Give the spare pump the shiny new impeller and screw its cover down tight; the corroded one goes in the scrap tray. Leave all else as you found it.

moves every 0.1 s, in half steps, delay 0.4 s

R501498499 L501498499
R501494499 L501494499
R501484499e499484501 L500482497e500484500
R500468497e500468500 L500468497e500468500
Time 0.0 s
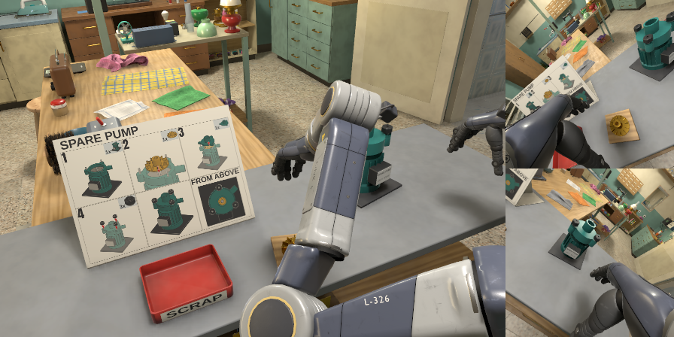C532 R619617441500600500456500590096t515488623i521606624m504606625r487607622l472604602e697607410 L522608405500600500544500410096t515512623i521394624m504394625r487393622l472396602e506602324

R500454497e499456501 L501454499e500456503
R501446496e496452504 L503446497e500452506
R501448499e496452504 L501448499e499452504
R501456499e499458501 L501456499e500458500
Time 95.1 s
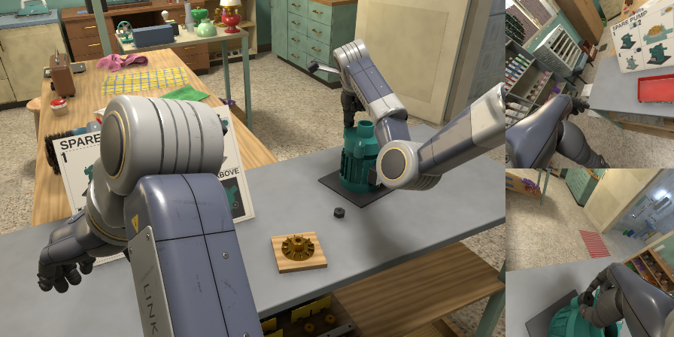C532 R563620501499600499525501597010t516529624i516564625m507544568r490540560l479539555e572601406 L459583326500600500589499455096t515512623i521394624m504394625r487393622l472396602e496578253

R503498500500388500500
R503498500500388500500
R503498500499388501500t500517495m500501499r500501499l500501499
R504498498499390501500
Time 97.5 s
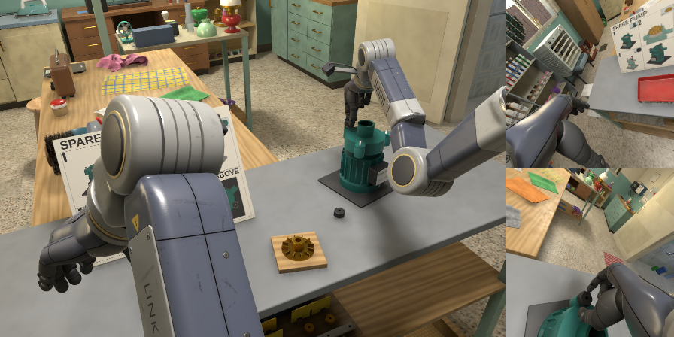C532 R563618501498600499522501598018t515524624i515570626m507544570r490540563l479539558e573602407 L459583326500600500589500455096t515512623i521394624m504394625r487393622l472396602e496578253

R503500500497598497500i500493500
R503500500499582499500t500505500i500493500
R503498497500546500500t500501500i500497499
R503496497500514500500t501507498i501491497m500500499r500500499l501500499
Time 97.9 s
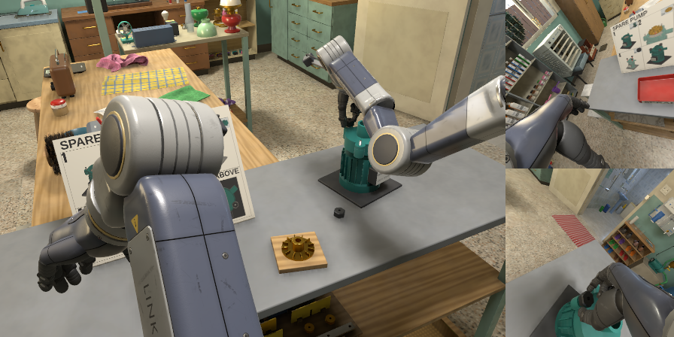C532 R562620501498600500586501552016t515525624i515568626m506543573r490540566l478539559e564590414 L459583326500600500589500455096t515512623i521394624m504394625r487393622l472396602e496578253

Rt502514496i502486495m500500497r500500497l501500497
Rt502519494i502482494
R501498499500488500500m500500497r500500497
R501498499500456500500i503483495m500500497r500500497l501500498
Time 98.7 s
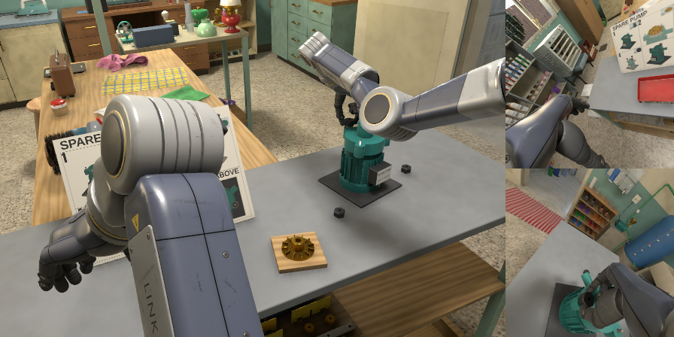C532 R563620501499600499595501530010t515528624i515564625m506543570r490540562l479539556e563583420 L459583326500600500589499455096t515512623i521394624m504394625r487393622l472396602e496578253

R503498497503402500500m500500497r500501497l500501498
R503498497501402501500
R501498499500402500500
R501500499500402500500m500501498r499501499l500501499
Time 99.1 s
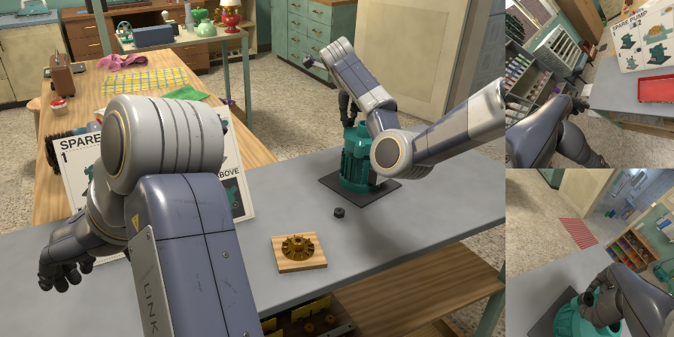C532 R563620501499600499554501584010t516528624i516564626m506544566r490540559l479539554e568598408 L459583326500600500589499455096t515512623i521394624m504394625r487393622l472396602e496578253

R504500498501412501500
R504494498501446501500
R503490497m500501499r500502499l500501499
R501488499
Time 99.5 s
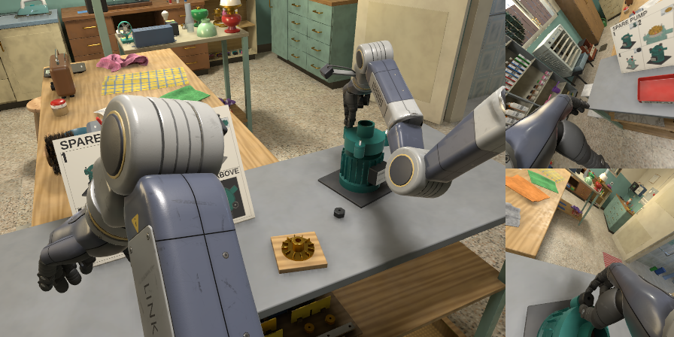C532 R562619501500600499483501599010t516528624i516564626m506544564r490541557l479541552e576603407 L459583326500600500589500455096t515512623i521394624m504394625r487393622l472396602e496578253

R501486499
R503486497
R503488497
hold
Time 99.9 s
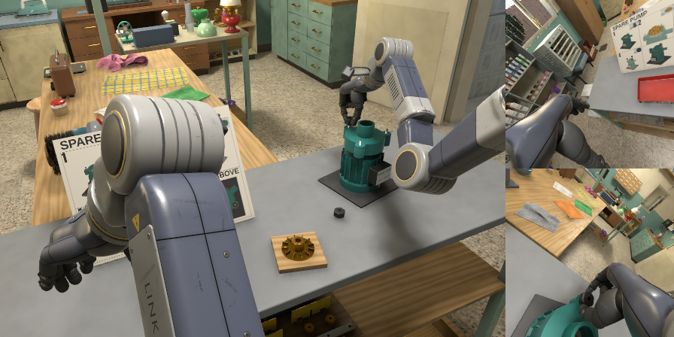C532 R563618501500600500460500592011t516528624i516564626m506545562r490543556l478542551e578603410 L459583326500600500589499455096t515512623i521394624m504394625r487393622l472396602e496578253

hold
hold
hold
hold
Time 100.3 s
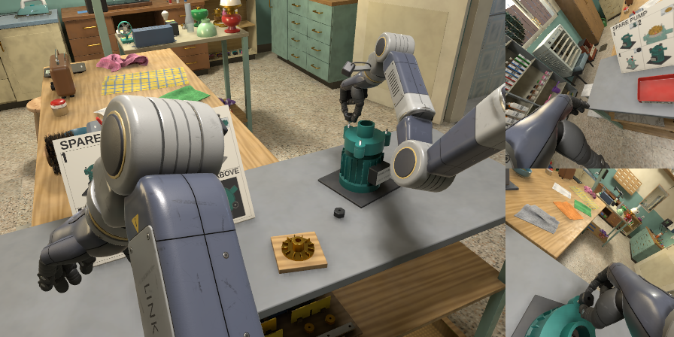C532 R563616501500600500460500592011t516528624i516564626m506545562r490543556l478542551e577602411 L459583326500600500589500455096t515512623i521394624m504394625r487393622l472396602e496578253

R501500501
hold
R501500499
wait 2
R500480497
R491468497500502500500
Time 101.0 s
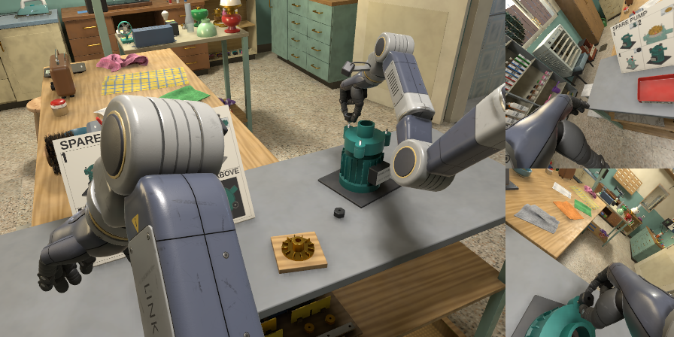C532 R563616501500600500460500592011t516528624i516564626m506545562r490543556l478542551e577602411 L459583326500600500589500455096t515512623i521394624m504394625r487393622l472396602e496578253

R465492497500508500500
R436530494500512500500
R429558493500512500500
R435572493500512500500
R440576496500512500500
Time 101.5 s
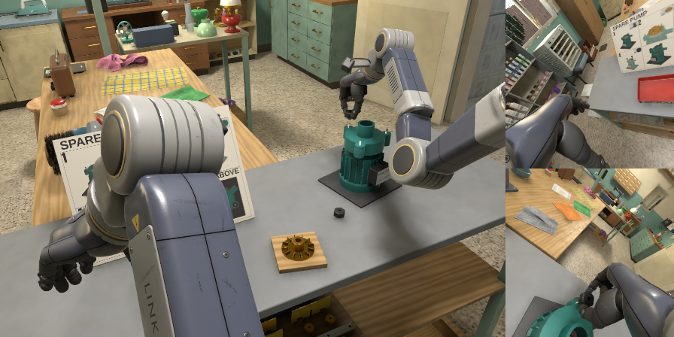C532 R561612501500600500462500592011t516528624i516564626m506545562r490543556l478542551e576600411 L459583326500600500589500455096t515512623i521394624m504394625r487393622l472396602e496578253

R443578496500512500500
R442578494501512501500
R443578493501512501500
R445578494500510500500
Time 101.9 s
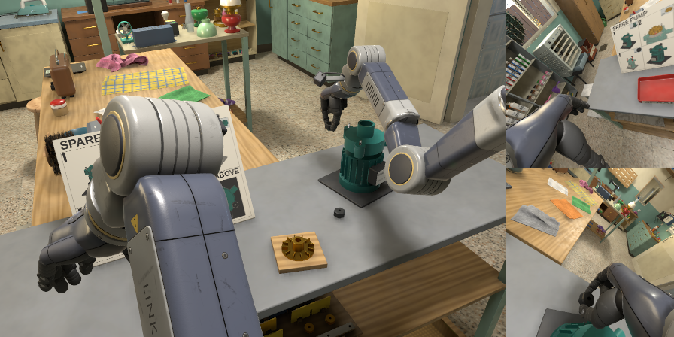C532 R546626500500600499471501596011t516528624i516564626m506545562r490543556l478542551e573603406 L459583326500600500589499455096t515512623i521394624m504394625r487393622l472396602e496578253

R449576495500510500500
R462568497501508501500
R477558498
R491542497501502501500
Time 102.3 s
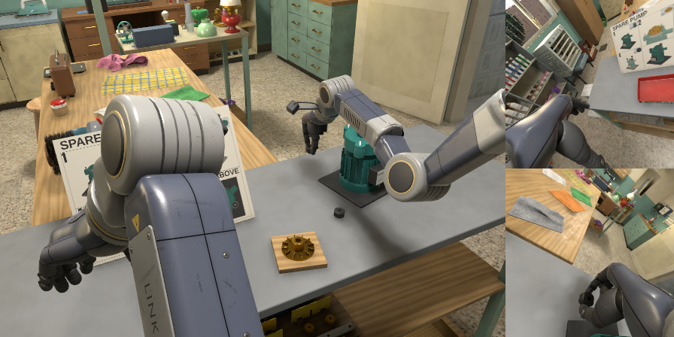C532 R533643499500600499479501598011t516528624i516564626m506545562r490543556l478542551e572603404 L459583326500600500589500455096t515512623i521394624m504394625r487393622l472396602e496578253

R499526499t501513497i501487496
R503512500t500504499i500495499
R503500500500496500500t500499500i500501500
Rt500498500i501502500
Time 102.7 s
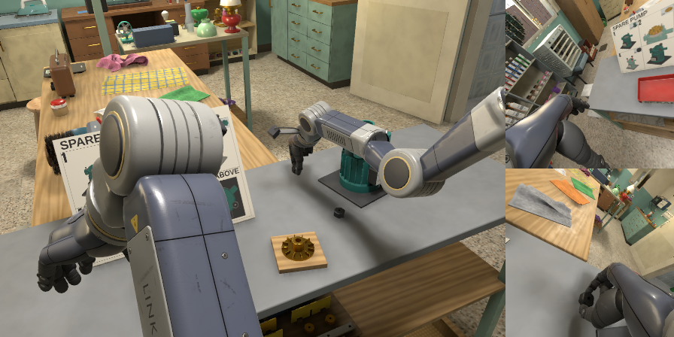C532 R526658498500600499484501599011t516528624i516564626m506545562r490543556l478542551e570601405 L459583326500600500589500455096t515512623i521394624m504394625r487393622l472396602e496578253

Rt500497500i500503500
Rt500496500i500504500
Rt500493500i500508500m500499505r500498504l500498504
Rt500496500m500498507r500499503l500499503
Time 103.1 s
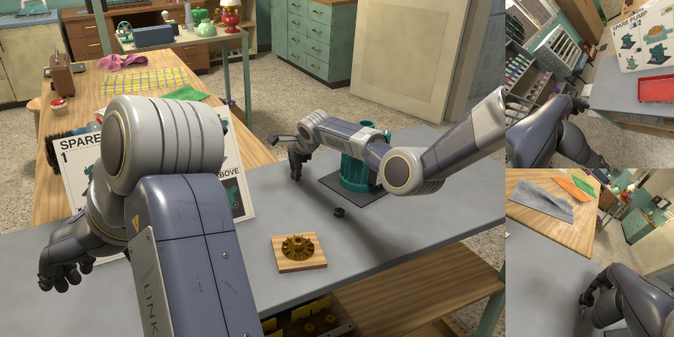C532 R525660498500600499482501598013t515527624i515565626m506545562r490543556l478542551e571601406 L459583326500600500589500455096t515512623i521394624m504394625r487393622l472396602e496578253

Ri500504500m500499508r500498507l501498506
Rm500500507r500500504
R506488497m500500505r500500504l500500503
R515470495500498500500r500500502l500500502
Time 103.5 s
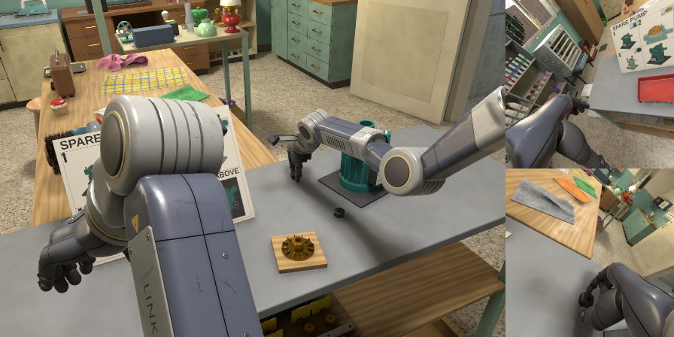C532 R525660498500600499482501598021t515522624i516571626m506544565r490542558l478541553e571601406 L459583326500600500589500455096t515512623i521394624m504394625r487393622l472396602e496578253

R530446492500496500500t500492500i500507499r500500502l500500502
R548426488500494500500t500491500i500509499m500500501l501499502
R559412485500490500500r500500502
R563410486500490500500r500499501
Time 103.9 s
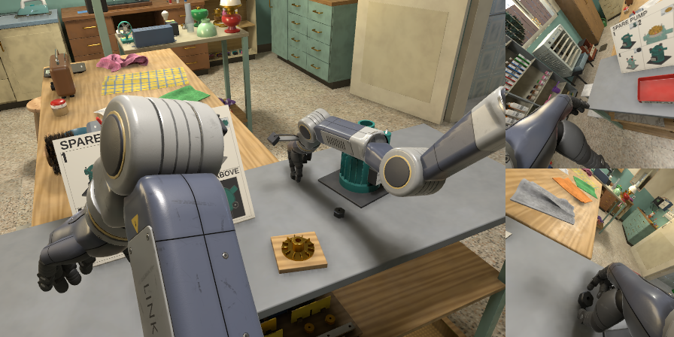C532 R526659498500600499482501598023t515521624i516574626m506544573r490541563l478540557e571602404 L459583326500600500589499455096t515512623i521394624m504394625r487393622l472396602e496578253

R565410487500490500500r500499501
R565410487499490499500
R566412486499490499500
R569414486497490500500
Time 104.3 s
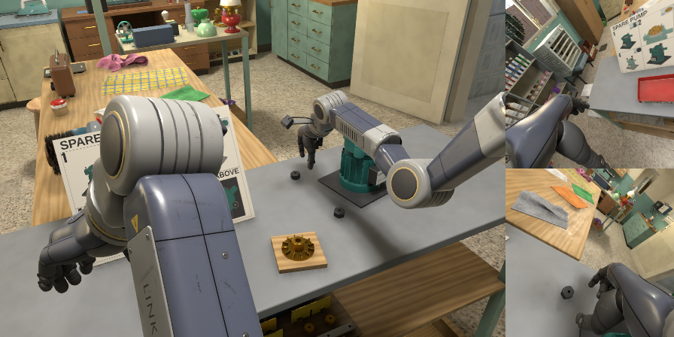C532 R536642496500600500477500597035t515512624i516582625m506543574r490541565l479539559e575606400 L459583326500600500589500455096t515512623i521394624m504394625r487393622l472396602e496578253

R577422483497488500500e500490520
R587434481500486500500
R583456483500488500500
R568482484499490499500
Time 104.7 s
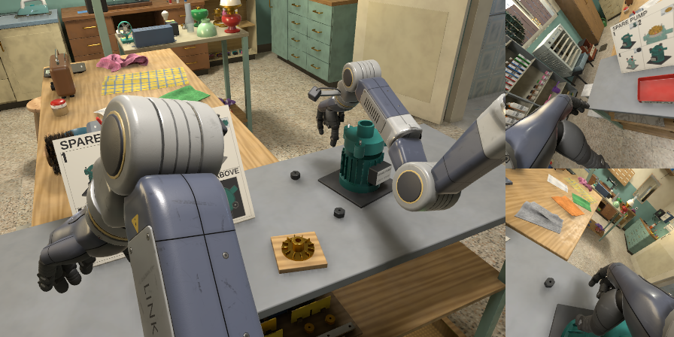C532 R550623493500600500470500595036t515512624i516583625m506543574r490540566l479539559e577606402 L459583326500600500589499455096t515512623i521394624m504394625r487393622l472396602e496578253

R545498491499492499500
hold
hold
R501498499
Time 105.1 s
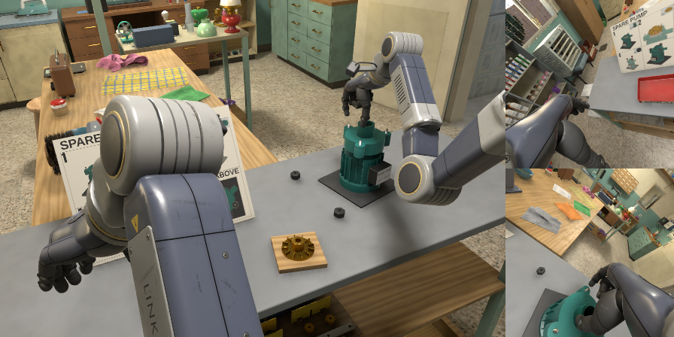C532 R567611489500600501461499592036t515512624i516583625m506543574r490540566l479539559e580606405 L459583326500600500589500455096t515512623i521394624m504394625r487393622l472396602e496578253

hold
R501506499
R501520499500502500500
R501528499t500509500i500491500
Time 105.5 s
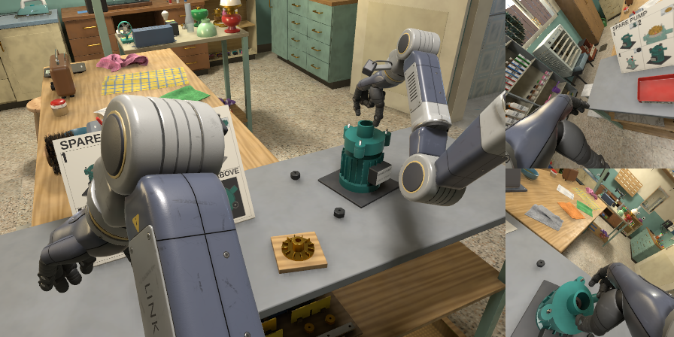C532 R571612489500600500459500591036t515512624i516583625m506543574r490540566l479539559e580606405 L459583326500600500589499455096t515512623i521394624m504394625r487393622l472396602e496578253

R503526500t500512500i500488500
R501518499t500512500i500488500
R501506499t500505500i500495500m500500499
Rt501513497i501488497m500500497r500500497l500500498
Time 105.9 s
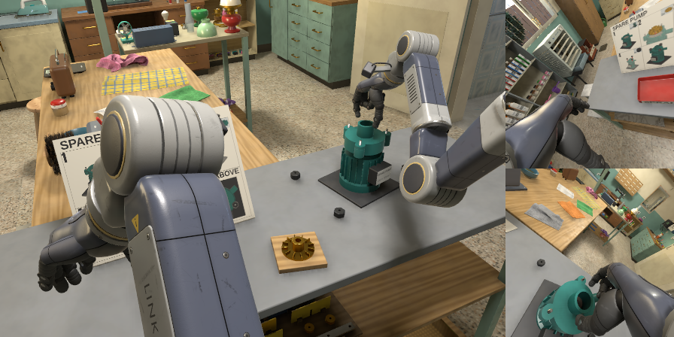C532 R571614488500600500459500591036t515512624i516583625m506543574r490540566l479539559e581608404 L459583326500600500589500455096t515512623i521394624m504394625r487393622l472396602e496578253

Rt502522494i503478494
Rt502524493i503477493m500500497r500500497l501500497
Rt502525493i503475493m500500497r500500497l501501497
R501496499m500500497r500500497
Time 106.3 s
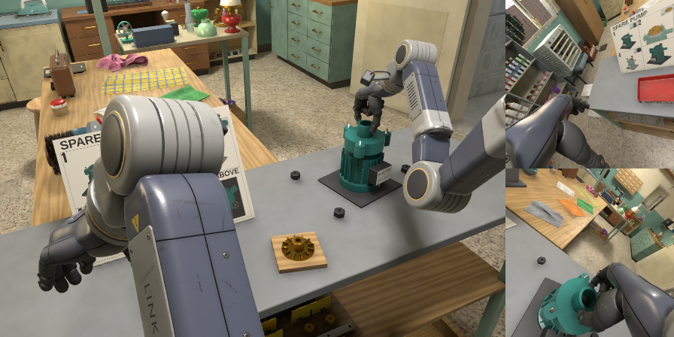C532 R571617488500600500460500591024t515520625i515574625m506543574r490540566l479539559e582608402 L459583326500600500589500455096t515512623i521394624m504394625r487393622l472396602e496578253

R501480499m500500497r500500497l500500498
R499460499m500500497r500500497l500500498
R487442493
R471438484t502525493m500500497r500501497l500501498
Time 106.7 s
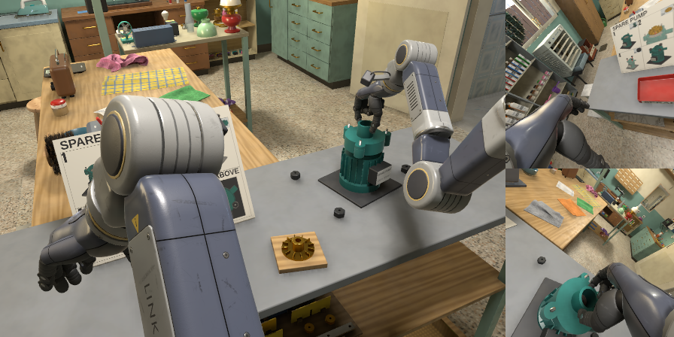C532 R571618488500600500460500592022t515521624i515573625m506544570r490540562l479540556e582608402 L459583326500600500589500455096t515512623i521394624m504394625r487393622l472396602e496578253

R443452473
R420472462
R406488457m500501498r499501499l500501499
R403502454
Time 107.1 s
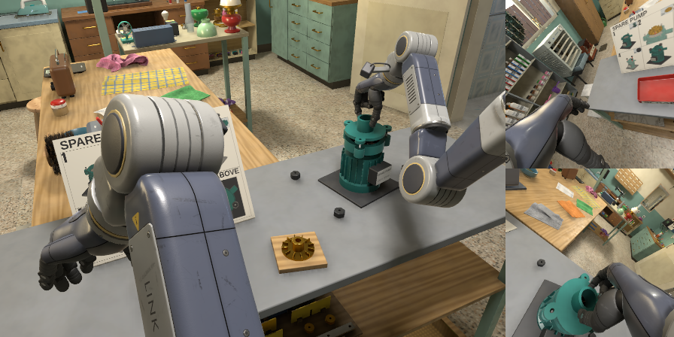C532 R569610488500600500460500592022t515521624i515573625m506544567r490540559l479540553e579605406 L459583327500600500589499455096t515512623i521394624m504394625r487393622l472396602e496578253

R410524458499500501500
R424546463m500501499r500501499l500501499
R440570470
R451586476
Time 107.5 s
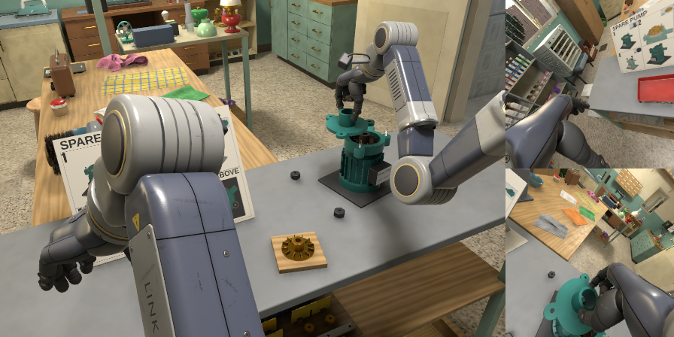C532 R551606480500600500460500591022t515521624i515573625m506544564r490541557l478541552e574606401 L459583326500600500589499455096t515512623i521394624m504394625r487393622l472396602e496578253

R459592480
R460592481
R461592482
R466590484
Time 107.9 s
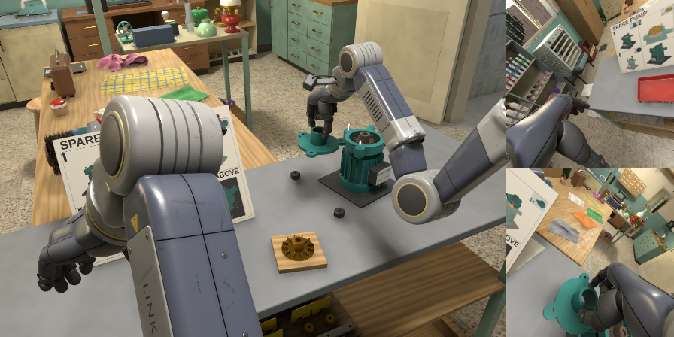C532 R535619473500600499460501592023t515521624i515573625m506545563r490542556l478542551e577610392 L459583326500600500589499455096t515512623i521394624m504394625r487393622l472396602e496578253

R479582488
R489570492
R497546497
R501530499t501519496i502481496
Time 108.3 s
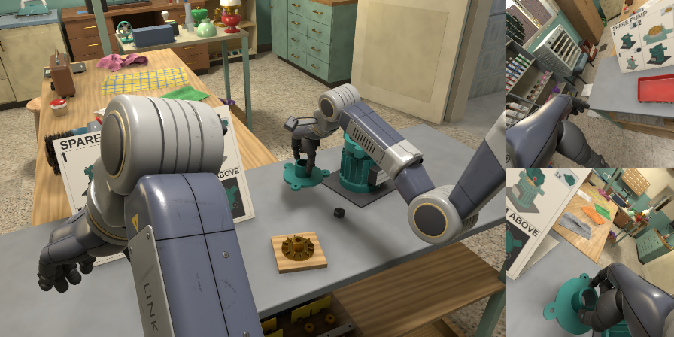C532 R526640469500600499460501591023t515521624i515573625m506545563r490542556l478542551e581613386 L459583326500600500589500455096t515512623i521394624m504394625r487393622l472396602e496578253

R503512500501498501500t501507499i501494499
Rt500499500i500501500
R503500500500498500500t500498500i500502500
Rt500497500i500503500
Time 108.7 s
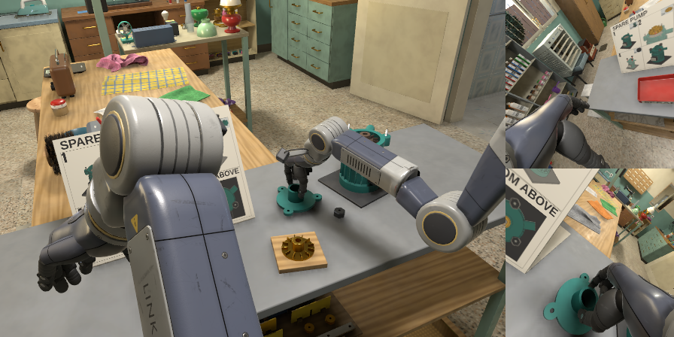C532 R523655468500600499460501591023t515521624i515573625m506545563r490542556l478542551e583614385 L459583326500600500589499455096t515512623i521394624m504394625r487393622l472396602e496578253

Rt500496500i500504500
Rt500491500i500508500m500499505r500500503l501498502
Rt500493500i500505500m500498507r500499504l500499503
Rt500496500i500503500m500499508r500498507l500499504
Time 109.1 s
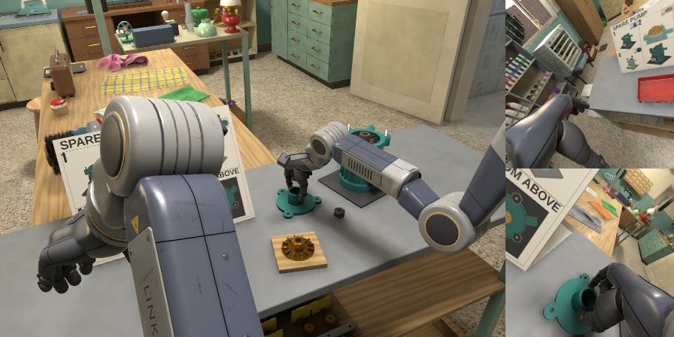C532 R523655468500600500458500591026t515518624i515575625m506545563r490542556l478542551e584615385 L459583326500600500589500455096t515512623i521394624m504394625r487393622l472396602e496578253

Ri500501500m500499507r500500504l500499503
R501488499r500500504l501497504
R504466498m500500503r500500502l501498503
R517442505500496500500t500505500i500495500r500499504l501499504
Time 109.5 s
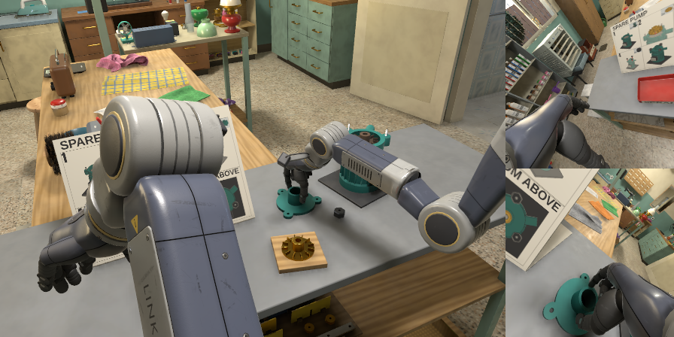C532 R523656468500600500458500591036t515511624i515581625m506544568r490542559l478541553e584615385 L459583326500600500589499455096t515512623i521394624m504394625r487393622l472396602e496578253

R540424516500490500500
R560418524500486500500i500495500
R571420530500484500500t500504500i500495500
R577424532500484500500t500504500
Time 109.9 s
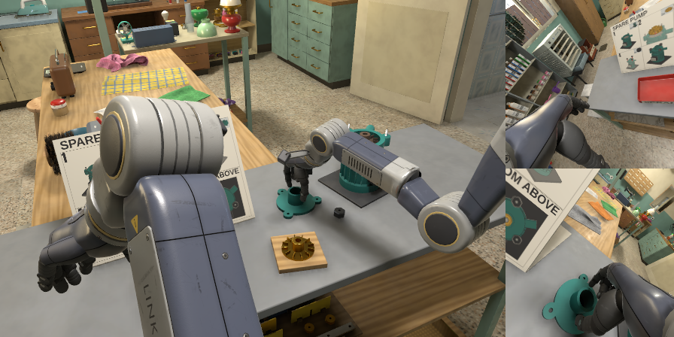C532 R523651468500600500458500591036t515511624i515582625m506543574r490541564l479538558e583614385 L459583326500600500589499455096t515512623i521394624m504394625r487393622l472396602e496578253

R577426532499484499500
R579430534499482499500t500505499i501494499r500500499l500501499e483480547
R581434536500480500500t500501500i500499500l500501500
R587448536500480500500t500507499i501493499m500500499l500500499
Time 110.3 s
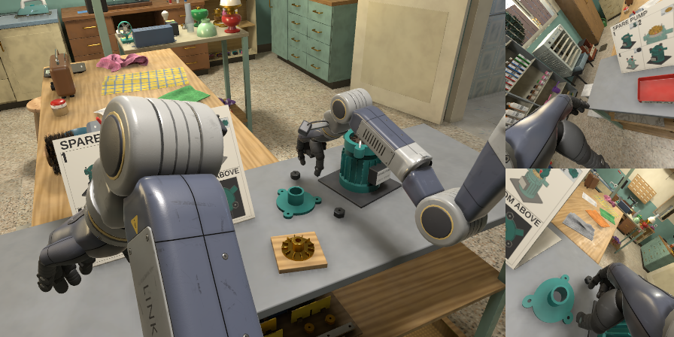C532 R536634474499600500449500586028t515517624i515575625m506544574r490540566l479539560e583613390 L459583326500600500589500455096t515512623i521394624m504394625r487393622l472396602e496578253

R594470538500480500500t500499501i500503501m500500501l500500501
R587488536500480500500t500499500r500500501
R567500528500484500500i499504501m500500501
R543504516500490500500
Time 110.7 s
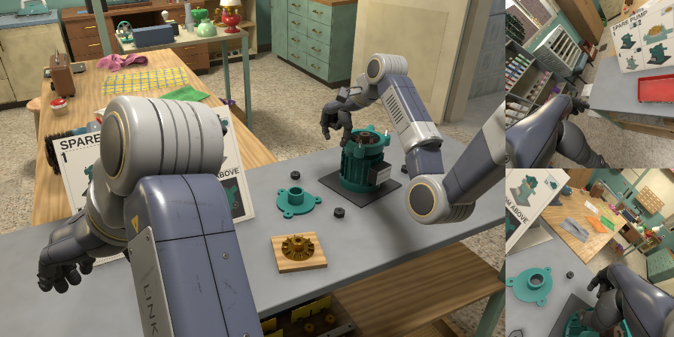C532 R553619481499600500437500578022t515520624i516572625m506544574r490540566l479539559e581609401 L459583326500600500589499455096t515512623i521394624m504394625r487393622l472396602e496578253

hold
R504500498
hold
R501500499
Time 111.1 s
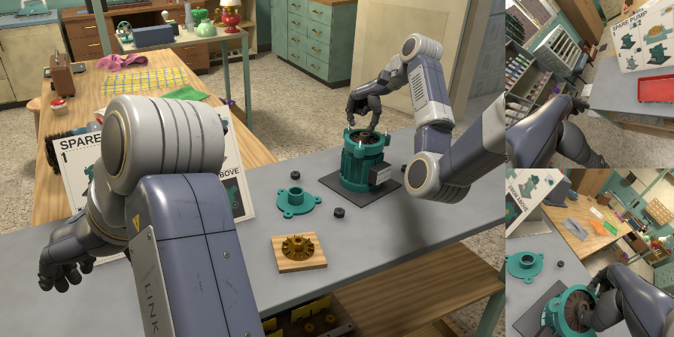C532 R570617488499600500428500569023t515520624i515574626m506544575r490540566l479539560e585606409 L459583326500600500589500455096t515512623i521394624m504394625r487393622l472396602e496578253

R501508499
R500524500500500497500
R500532500t500509500i500490499
R501530499t500503500i500496499l500500499
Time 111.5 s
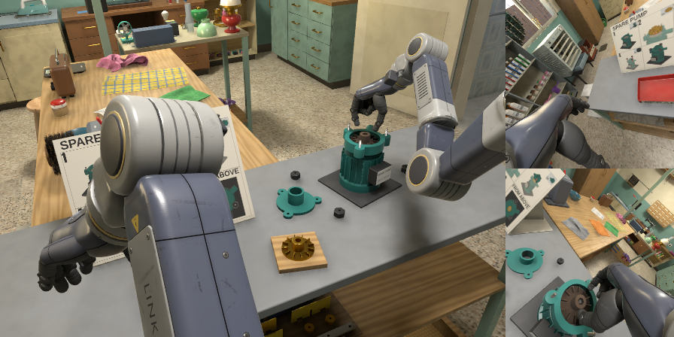C532 R571617488499600500427500568023t515520624i515574626m506543575r490540566l479539560e585606409 L459583326500600500589499455096t515512623i521394624m504394625r487393622l472396602e496578253

R500520497t500509499i501490498m500500498r500500498l500500498
R500510497t500504500i500496500m500500499r500500499l501500500
Rt500503500i500498500m499500500
Rt500503500i500498500m500500501
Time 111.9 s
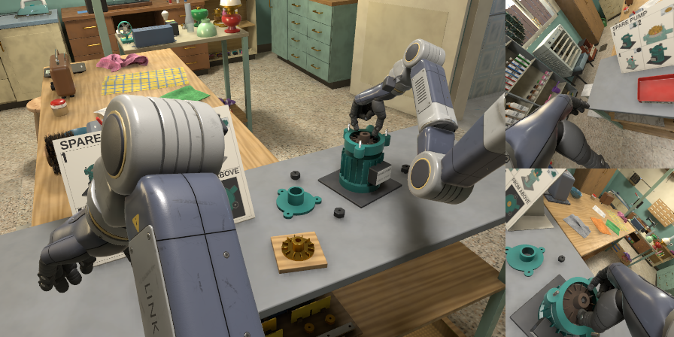C532 R571622489501600500427501568018t515524624i515569625m506543575r490540566l479539560e586608407 L459583326500600500589500455096t515512623i521394624m504394625r487393622l472396602e496578253

Rt501511497i501490497m500500498r500500498l500500498
R503488500t502519494i502482494m500500497r500500497
R503470500i503482494m500500497
R501450499t502520494i503480494m500500497r500500497l501500497
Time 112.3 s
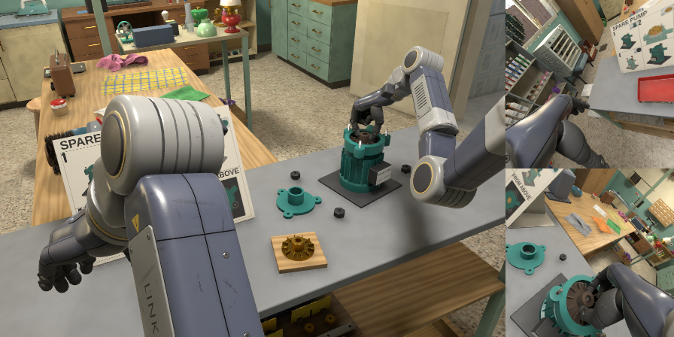C532 R571624488501600500427501568013t515526624i515567625m506543574r490540566l479539560e586608406 L459583326500600500589500455096t515512623i521394624m504394625r487393622l472396602e496578253

R498436496m500500497r500500497
R484438485500498500500m500500497
R461452465500496500500m500500497r500500497l500500498
R439472448500494500500
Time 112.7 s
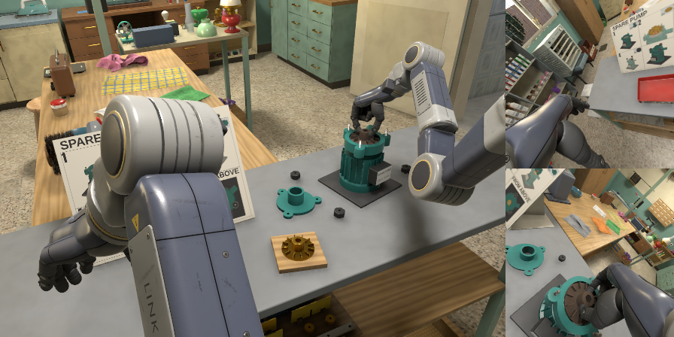C532 R571619489501600500427501568010t516529624i516565625m506543571r490540563l479539557e585607408 L459583326500600500589499455096t515512623i521394624m504394625r487393622l472396602e496578253

R428490436500492500500m500500497r500501497l500500498
R424502432500490500500
R424510432500490500500t501519494m500500497l500501498
R424516435499492501500
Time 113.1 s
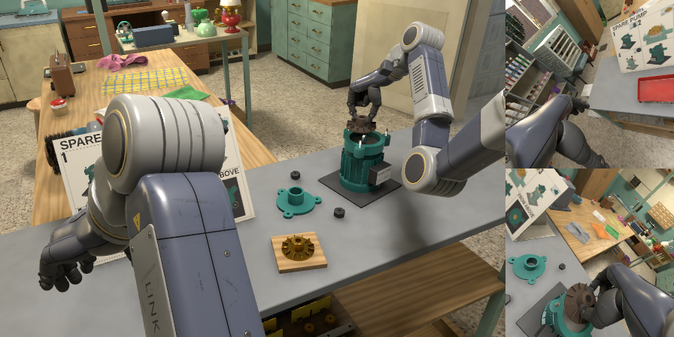C532 R563609482501600500425501566010t516529624i515565625m506544567r490540559l479539554e582605408 L459583326500600500589500455096t515512623i521394624m504394625r487393622l472396602e496578253

R424520435499492501500m500501498r499501499
R425522434500492500500e496514455
R425524434500492500500l500501499
R425524434499490501500m500501500r500501499
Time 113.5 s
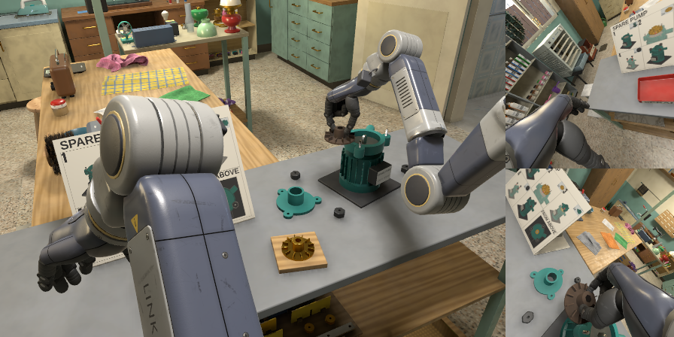C532 R546612468501600500421501561010t516529624i515565625m506544564r490541557l479540552e581610398 L459583326500600500589499455096t515512623i521394624m504394625r487393622l472396602e496578253

R425524437499490501500
R425526437500492503500
R426524435501492501500
R426524435500492500500
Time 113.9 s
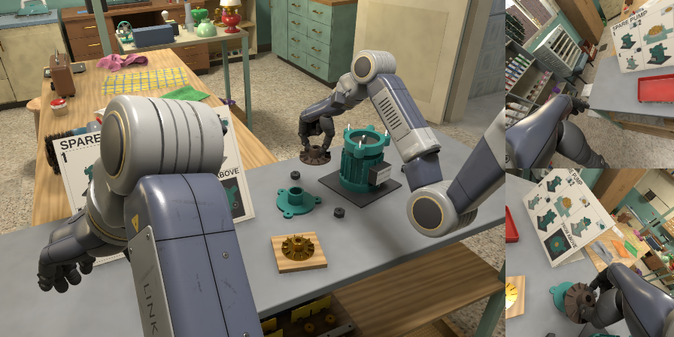C532 R528617454501600500417501556011t516529624i515565625m506545563r490542556l478541551e581613389 L459583326500600500589499455096t515512623i521394624m504394625r487393622l472396602e496578253

R426524435500492500500
R425524437499492501500
R425524437499492501500
R426524435501492501500
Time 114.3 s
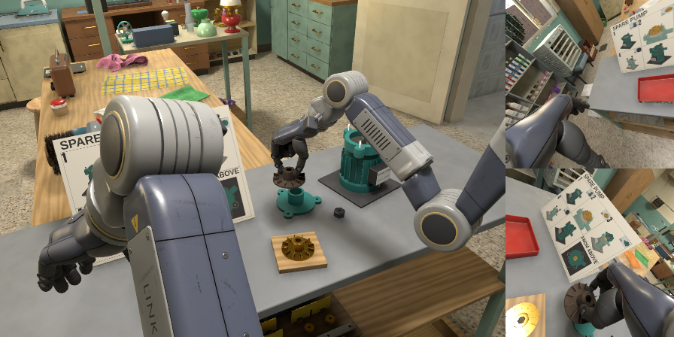C532 R512623440501600500414501550011t516529624i515565625m506545563r490542556l478541551e581614384 L459583326500600500589500455096t515512623i521394624m504394625r487393622l472396602e496578253

R426524435501490501500
R428522436499490501500
R428524436499492501500
R425524437501492501500t500519494i504480493r500501500l500501500
